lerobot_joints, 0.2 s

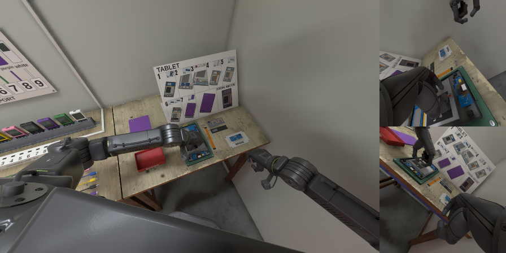R joints 12 60 -45 126 32 -49 26, 398 -176 63, 4 3 -100, 83 56 5, 3, tips 14 28 90, 15 51 92, 5 36 62, -8 34 56, -18 32 50. L joints 35 41 -69 112 31 -51 26, 437 59 36, 3 -2 -100, -72 69 -4, 3, tips 14 -28 90, 15 -51 91, 5 -36 62, -8 -33 55, -18 -33 50. Torso joints 781. Base. Head 13 54. Camera 124 16 641, 57 13 -81, 22 -97 0
{"right_j1.pos": 12.1, "right_j2.pos": 59.6, "right_j3.pos": -45.5, "right_j4.pos": 126.3, "right_j5.pos": 31.5, "right_j6.pos": -48.8, "right_j7.pos": 26.3, "right_grip.pos": 4, "right_thumb_x.pos": 14.3, "right_thumb_y.pos": 27.7, "right_thumb_z.pos": 90.4, "right_index_x.pos": 15.4, "right_index_y.pos": 51.1, "right_index_z.pos": 92.0, "right_middle_x.pos": 4.8, "right_middle_y.pos": 36.0, "right_middle_z.pos": 61.7, "right_ring_x.pos": -8.2, "right_ring_y.pos": 33.9, "right_ring_z.pos": 55.5, "right_little_x.pos": -18.2, "right_little_y.pos": 32.4, "right_little_z.pos": 49.6, "left_j1.pos": 35.0, "left_j2.pos": 40.9, "left_j3.pos": -68.8, "left_j4.pos": 111.5, "left_j5.pos": 30.6, "left_j6.pos": -51.1, "left_j7.pos": 26.0, "left_grip.pos": 4, "left_thumb_x.pos": 14.5, "left_thumb_y.pos": -28.0, "left_thumb_z.pos": 90.0, "left_index_x.pos": 15.0, "left_index_y.pos": -51.1, "left_index_z.pos": 91.4, "left_middle_x.pos": 5.4, "left_middle_y.pos": -36.4, "left_middle_z.pos": 62.4, "left_ring_x.pos": -8.3, "left_ring_y.pos": -33.4, "left_ring_z.pos": 55.2, "left_little_x.pos": -18.0, "left_little_y.pos": -33.1, "left_little_z.pos": 49.9, "t1.pos": 780.9, "forward.pos": 0.0, "left.pos": 0.0, "turn_left.pos": 0.0, "pan.pos": 12.9, "tilt.pos": 54.4}

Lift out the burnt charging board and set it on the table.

{"right_j1.pos": 12.1, "right_j2.pos": 59.6, "right_j3.pos": -45.5, "right_j4.pos": 126.3, "right_j5.pos": 31.5, "right_j6.pos": -48.8, "right_j7.pos": 26.3, "right_grip.pos": 4, "right_thumb_x.pos": 14.2, "right_thumb_y.pos": 27.7, "right_thumb_z.pos": 90.4, "right_index_x.pos": 15.4, "right_index_y.pos": 50.8, "right_index_z.pos": 92.0, "right_middle_x.pos": 4.8, "right_middle_y.pos": 36.1, "right_middle_z.pos": 61.9, "right_ring_x.pos": -8.2, "right_ring_y.pos": 33.9, "right_ring_z.pos": 55.6, "right_little_x.pos": -18.0, "right_little_y.pos": 32.4, "right_little_z.pos": 49.7, "left_j1.pos": 34.3, "left_j2.pos": 40.4, "left_j3.pos": -68.6, "left_j4.pos": 111.2, "left_j5.pos": 29.3, "left_j6.pos": -51.4, "left_j7.pos": 27.1, "left_grip.pos": 4, "left_thumb_x.pos": 14.5, "left_thumb_y.pos": -27.8, "left_thumb_z.pos": 90.1, "left_index_x.pos": 15.0, "left_index_y.pos": -51.2, "left_index_z.pos": 91.4, "left_middle_x.pos": 5.3, "left_middle_y.pos": -36.4, "left_middle_z.pos": 62.7, "left_ring_x.pos": -8.3, "left_ring_y.pos": -33.5, "left_ring_z.pos": 54.8, "left_little_x.pos": -18.0, "left_little_y.pos": -33.2, "left_little_z.pos": 49.7, "t1.pos": 780.9, "forward.pos": 0.1, "left.pos": 0.0, "turn_left.pos": 0.0, "pan.pos": 12.8, "tilt.pos": 54.4}
